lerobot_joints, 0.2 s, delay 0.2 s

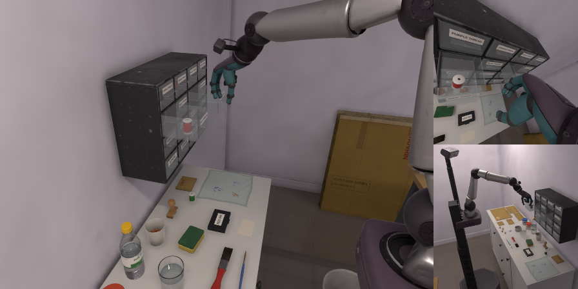R joints 33 20 -4 80 0 41 4, 540 -338 549, 2 -1 -100, 77 -64 2, 40, tips 15 20 125, 24 74 125, 6 74 126, -10 40 66, -22 39 60. Torso joints 935. Camera 361 431 818, 22 -85 -49, -97 -26 2
{"j1.pos": 32.8, "j2.pos": 20.5, "j3.pos": -4.5, "j4.pos": 80.3, "j5.pos": -0.3, "j6.pos": 40.9, "j7.pos": 3.6, "grip.pos": 41, "thumb_x.pos": 14.5, "thumb_y.pos": 19.5, "thumb_z.pos": 124.7, "index_x.pos": 24.1, "index_y.pos": 74.2, "index_z.pos": 125.3, "middle_x.pos": 6.2, "middle_y.pos": 74.1, "middle_z.pos": 125.5, "ring_x.pos": -9.8, "ring_y.pos": 40.0, "ring_z.pos": 65.8, "little_x.pos": -21.6, "little_y.pos": 39.4, "little_z.pos": 59.7, "t1.pos": 935.0}

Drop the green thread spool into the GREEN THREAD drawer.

{"j1.pos": 39.7, "j2.pos": 24.6, "j3.pos": -2.9, "j4.pos": 92.4, "j5.pos": 4.4, "j6.pos": 22.2, "j7.pos": -4.4, "grip.pos": 41, "thumb_x.pos": 14.6, "thumb_y.pos": 19.4, "thumb_z.pos": 124.7, "index_x.pos": 24.1, "index_y.pos": 74.2, "index_z.pos": 125.6, "middle_x.pos": 5.8, "middle_y.pos": 74.0, "middle_z.pos": 125.7, "ring_x.pos": -9.8, "ring_y.pos": 39.9, "ring_z.pos": 65.8, "little_x.pos": -21.2, "little_y.pos": 39.4, "little_z.pos": 59.0, "t1.pos": 934.9}
